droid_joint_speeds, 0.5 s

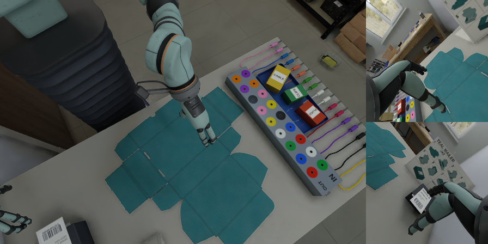R joints 7 24 4 122 57 -110 46, 415 -319 193, 0 1 -100, 100 0 0, 81, tips 13 -10 103, 18 89 104, 3 90 105. L joints 37 15 -19 93 45 -107 64, 544 120 223, 0 1 -100, -100 0 0, 81, tips 13 10 103, 18 -89 104, 3 -89 105. Torso joints 431. Base. Camera 648 -1 697, -27 22 -94, 64 77 0

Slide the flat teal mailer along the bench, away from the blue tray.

[-0.05, 0.05, 0.09, -0.03, 0.06, 0.10, -0.10, 0.00, 0.000, 0.000, 0.000, 0.000, 0.000, 0.000, 0.000, 0.000, 0.000, 0.04, -0.07, -0.05, -0.01, -0.05, -0.07, 0.07, 0.00, 0.000, 0.000, 0.000, 0.000, 0.000, 0.000, 0.000, 0.000, 0.000, 0.000, 0.013, 0.187, 0.061]
